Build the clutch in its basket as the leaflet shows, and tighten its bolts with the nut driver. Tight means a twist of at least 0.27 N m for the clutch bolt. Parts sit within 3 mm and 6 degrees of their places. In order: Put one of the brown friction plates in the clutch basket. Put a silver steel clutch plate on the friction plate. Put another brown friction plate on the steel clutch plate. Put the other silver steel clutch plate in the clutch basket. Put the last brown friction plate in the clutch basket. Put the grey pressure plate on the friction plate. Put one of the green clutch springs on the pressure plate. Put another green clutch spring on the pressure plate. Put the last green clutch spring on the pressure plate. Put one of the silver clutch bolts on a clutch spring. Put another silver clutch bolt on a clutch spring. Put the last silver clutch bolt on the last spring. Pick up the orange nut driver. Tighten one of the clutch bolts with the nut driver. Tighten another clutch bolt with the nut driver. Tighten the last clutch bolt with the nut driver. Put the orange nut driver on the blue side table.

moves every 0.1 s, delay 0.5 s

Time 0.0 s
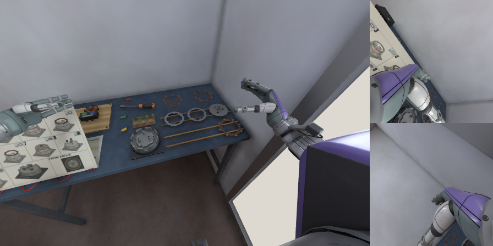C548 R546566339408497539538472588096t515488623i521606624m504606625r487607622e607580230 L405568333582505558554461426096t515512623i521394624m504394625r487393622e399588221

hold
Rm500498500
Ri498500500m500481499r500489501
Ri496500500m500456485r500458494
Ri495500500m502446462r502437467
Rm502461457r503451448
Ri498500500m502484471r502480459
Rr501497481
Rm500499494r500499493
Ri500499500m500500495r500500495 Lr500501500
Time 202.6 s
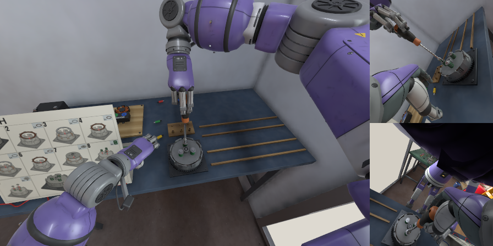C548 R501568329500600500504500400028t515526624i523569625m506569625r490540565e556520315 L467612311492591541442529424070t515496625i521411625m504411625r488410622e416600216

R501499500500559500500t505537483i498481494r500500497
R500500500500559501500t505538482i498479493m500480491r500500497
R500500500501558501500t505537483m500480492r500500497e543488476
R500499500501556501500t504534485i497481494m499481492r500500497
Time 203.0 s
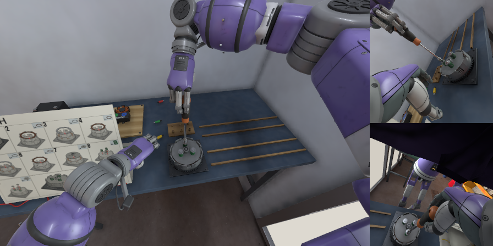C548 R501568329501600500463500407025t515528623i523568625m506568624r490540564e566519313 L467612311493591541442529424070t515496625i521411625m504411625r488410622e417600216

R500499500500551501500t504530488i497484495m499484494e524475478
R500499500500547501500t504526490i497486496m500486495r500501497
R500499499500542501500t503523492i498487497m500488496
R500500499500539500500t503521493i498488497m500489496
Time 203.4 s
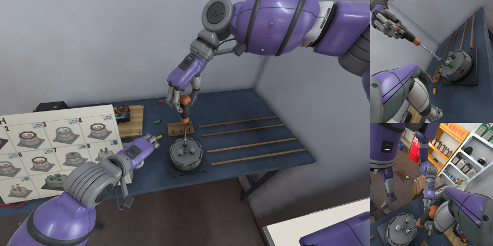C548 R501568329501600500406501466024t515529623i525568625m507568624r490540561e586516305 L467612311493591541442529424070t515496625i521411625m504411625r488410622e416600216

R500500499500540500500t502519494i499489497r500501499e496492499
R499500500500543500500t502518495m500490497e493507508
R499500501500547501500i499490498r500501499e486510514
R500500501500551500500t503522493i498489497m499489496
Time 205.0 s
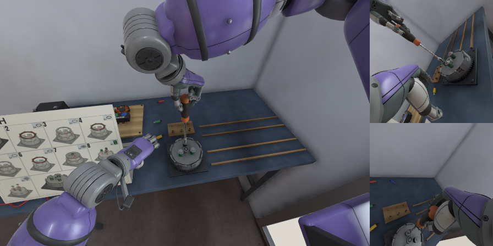C548 R501568329499600500583501555025t515528624i524568625m506567625r490543556e550496308 L467612311492591541442529424070t515496625i521411625m504411625r488410622e417600216

Rt503522493i498488497
Rt502516495i499491498m500492497
R500501500500499500500t501506499i500497499m499497499
R500501500500497500500t500499500i500501500m499500500
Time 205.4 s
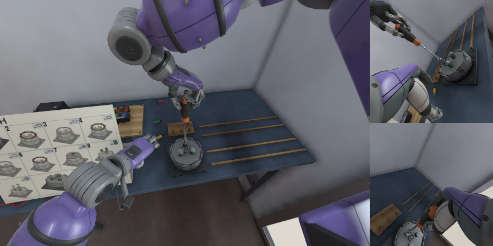C548 R501568329500600500594500533025t515528624i524568625m506567625r490543556e544494307 L467612311492591541442529424070t515496625i521411625m504411625r488410622e416600216

R500501500500494500500t500499500m500501500
R500501500499489500500t500499500i500502500m500502500
R500501500500473500500t500499500i500503500m500503500e515492496
R500501500500456500500t500494500i500506500m500506500r500499502
R501499500500446500500t500492500i500507500m500507500r500499505
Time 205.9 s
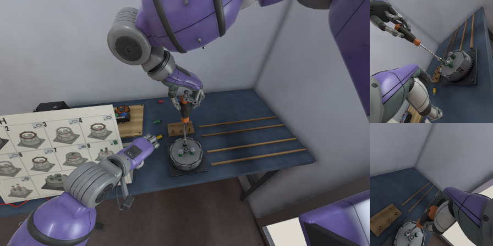C548 R501568329500600500594500535027t515526624i524569625m505568625r490543556e544494306 L467612311492591541442529424070t515496625i521411625m504411625r488410622e416600216

R501500500500444500500i500504500m501505500r500499505e547499494
R500499500500444500500t500497500i500501500r500499506
R500500500500445500500r500499505e554508490
R500499500500445501500r500499504
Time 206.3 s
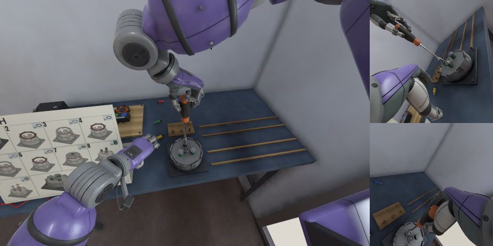C548 R501569329500600500575500566034t515523624i524573625m505571625r490542556e550491305 L467612311492591541442529424070t515496625i521411625m504411625r488410622e417600216

R501500500500445501500
R501501500500449500500r500500501e544520487
R501501501500451500500
R500500501499455500500
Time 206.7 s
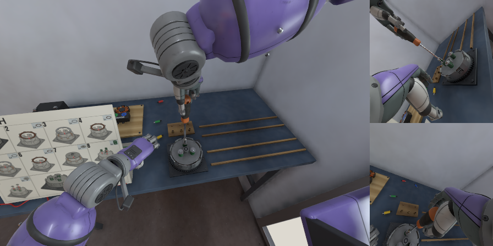C548 R501569329501600500506500600044t515517624i524577625m506576625r490541564e570493302 L467612311493591541442529424070t515496625i521411625m504411625r488410622e416600216

R500499501499458501500
R500500501500459501500
R500500501500460500500
R500500501500459500500
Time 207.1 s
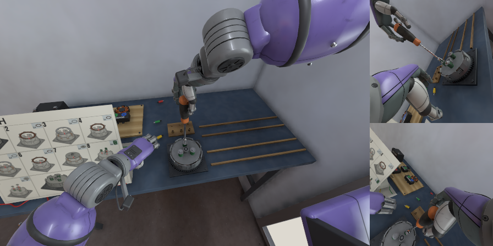C548 R501569328501600500436500577044t515517624i524577625m506576625r490540566e588500297 L467612311492591541442529424070t515496625i521411625m504411625r488410622e416600216

R500500501500457500500
R500501500500452500500
R500501500500446500500e470516522
R500501500500444500500
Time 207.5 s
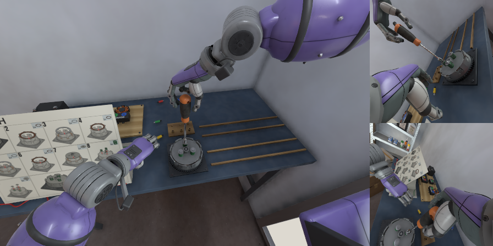C548 R501568329500600500404500529044t515517624i524577625m506576625r490540566e593508298 L467612311492591541442529424070t515496625i521411625m504411625r488410622e416600216

R499500500500444500500e455507522
R499501499500444500500
R499500499500443500500e449502516
R500501500501443499500
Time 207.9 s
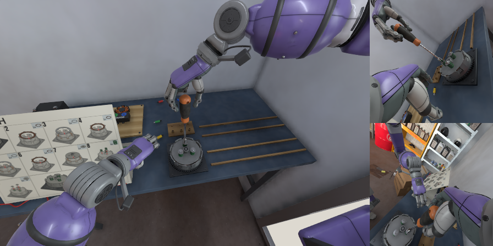C548 R501569329500600500407500464044t515517624i524577625m506576625r490540566e586517305 L467612311492591541442529424070t515496625i521411625m504411625r488410622e416600216

R500500501501450499500
R500500500501468499500
R501500500501488499500
hold
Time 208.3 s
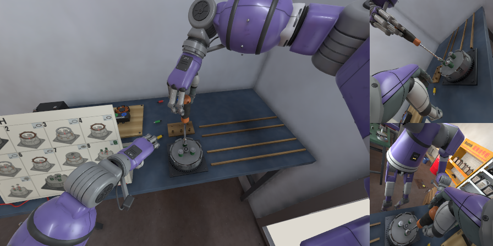C548 R501569329499600499461499408044t515517624i524577625m506576625r490540566e567520313 L467612311492591541442529424070t515496625i521411625m504411625r488410622e416600216

hold
hold
R499499500500501499500t500503500i500497500m500497500e498496500
R499499500500502499500t500509500i500491500m500491500e500495499
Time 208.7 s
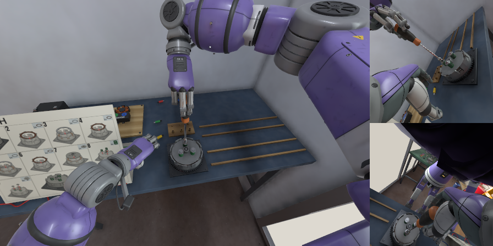C548 R501569329499600499508499400044t515517624i524577625m506576625r490540566e556521315 L467612311492591541442529424070t515496625i521411625m504411625r488410622e417600216

R500499500500504500500t500503500i500499500m500499500
R500499500500505500500t501517497i499493499m500493498r500500498
R500500500500508500500t500502500i500496500m500496500r500500501
R500500500500515500500t499501501m500499501r500500501
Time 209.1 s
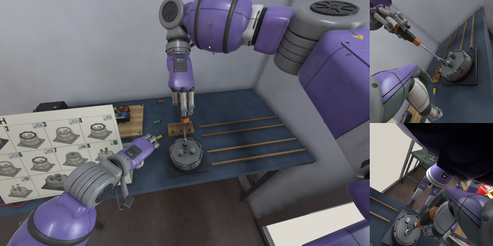C548 R501569329500600499508499400043t515518624i524576625m506576625r490540566e556520315 L467612311492591541442529424070t515496625i521411625m504411625r488410622e416600216

R501500500500532500500t500506499i500498500m500497499
R501501501501548500500t503525492i498491497m499491496r500500497e542498491
R501501501500557500500t506538483i498483494m499483492
R501500500500560501500i498482494m499483493r500500497e553494481
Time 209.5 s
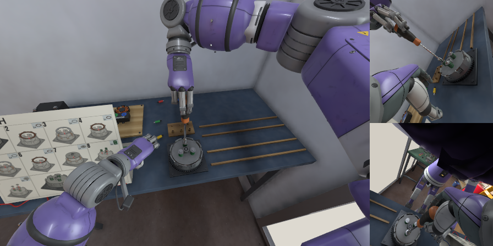C548 R501568329500600500500500400027t516527624i524569625m506570625r490540565e557519315 L467612311492591541442529424070t515496625i521411625m504411625r488410622e416600216

R500500500500560501500t505536483i497479493m500481493r500500497
R500500500500559501500t505535484i497480493r500500497e545488475
R500500500500555501500t504532486i497481494m500483494r500500497
R500500499500550501500t503528489i498485496m499485495r500500497e524475478
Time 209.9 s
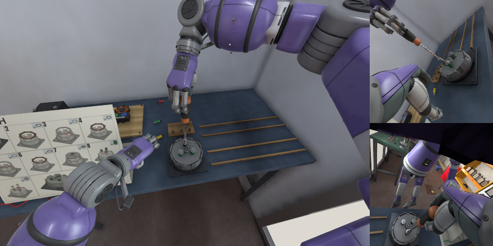C548 R501568329501600500445501417024t515530623i524568625m506569624r490540564e571519311 L467612311492591541442529424070t515496625i521411625m504411625r488410622e416600216

R500500499500545500500t503525491i498487497m499487496
R500500500500542500500t502521493i499489497m499489496r500501498
R500500500500539500500t502518494i499490497m500490496r500501498
R500500499500539500500t501515496i499491498m500492498e496488497
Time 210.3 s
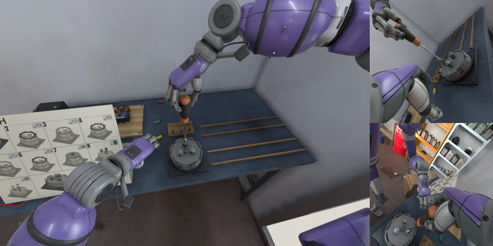C548 R501568329501600500401501484023t516530623i524567625m507568625r490540560e589514302 L467612311492591541442529424070t515496625i521411625m504411625r488410622e416600216

R500500499500541500500t501514496i498492498m500493498r500501499e496504505
R500500501500544500500t502517495i498491498e491511512
R500500502500548500500t502519494m500492497r499502499
R499500501500554500500t502521493i499490497m500491497
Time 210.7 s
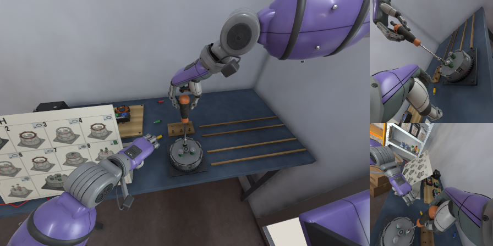C548 R501569329501600500410501543024t516529624i524567625m506568625r490541557e592504296 L467612311492591541442529424070t515496625i521411625m504411625r488410622e416600216

R498500500501558500500t502522493i499489497m500490497
R499500500501559500500t503523492m500490496e442482516
R500500501500559499500i498489497e440481511
R500500501500559499500e441485507
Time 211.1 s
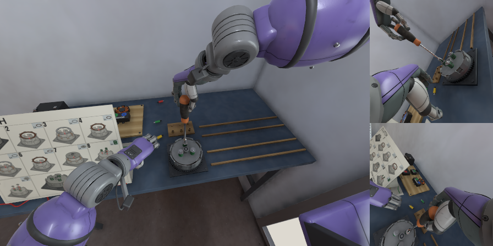C548 R501568329500600499451501587024t515529624i523567625m506568625r490543556e587505300 L467612311492591541442529424070t515496625i521411625m504411625r488410622e416600216

R500500500500559499500
R500500499499558499500e453496502
R500500499499548499500e465495499
R499501500500532500500t502522493e476492496
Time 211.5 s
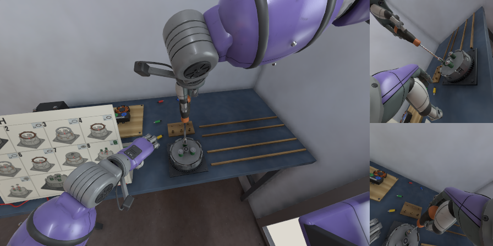C548 R501568329499600500530500595024t515529624i524567625m506568625r489544555e566498306 L467612311492591541442529424070t515496625i521411625m504411625r488410622e417600216

R500501500500516500500
R500501500
Rt502521493
hold
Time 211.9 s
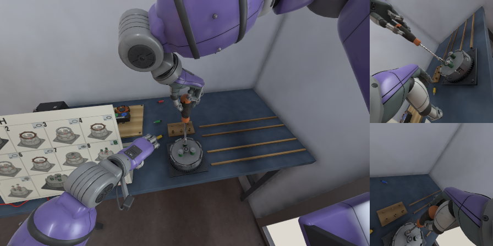C548 R501568329500600500589500547024t516529624i523567625m506568625r489544555e548495307 L467612311492591541442529424070t515496625i521411625m504411625r488410622e417600216

Rt501518494i499491497m500492497
Rt501508498i500496499m500496499
R500501500500498500500t500499500i500501500m500501500
R500501500500495500500t500499500
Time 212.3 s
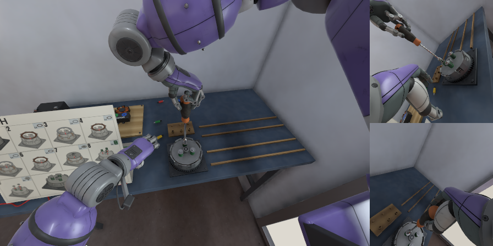C548 R501569329500600500594500533024t516529624i524568625m506568625r489544555e544495307 L467613311492591541442529424070t515496625i521411625m504411625r488410622e416600216

R500501500500492500500t500499500i499502500m500502500
R500501500500478500500t500498500i500502500m500502500
R500500500500460500500t500496500i500504500m500504500e525491495
R501500500500448500500t500491500i500506500m500507500r500498504
R501500499500445500500i500505500m500504500r500499505
R500499500500444500500m500502500r501499505e550502493
R500500500500444500500t499498500r501499505
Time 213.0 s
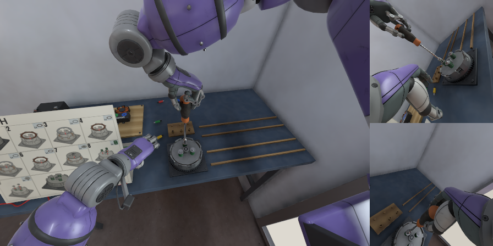C548 R501569329500600500591500542028t516527624i523570625m506570625r489544555e547494307 L467613311492591541442529424070t515496625i521411625m504411625r488410622e416600216

R500500500500444500500r500499505e557512488
R501501500499445501500r500499504
R501500500500447501500e550520485
R501499501500451501500
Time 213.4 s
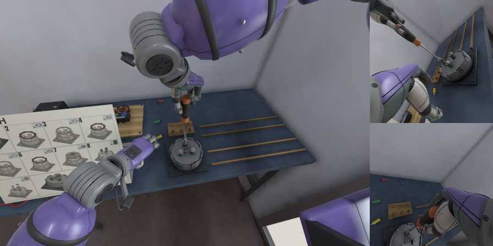C548 R501569329500600500541500591042t516519624i523576625m506576625r489542560e563492304 L467612311492591541442529424070t515496625i521411625m504411625r488410622e416599216

R500500501500453500500
R500500501499457500500
R500500501500459501500
R500500501500460501500
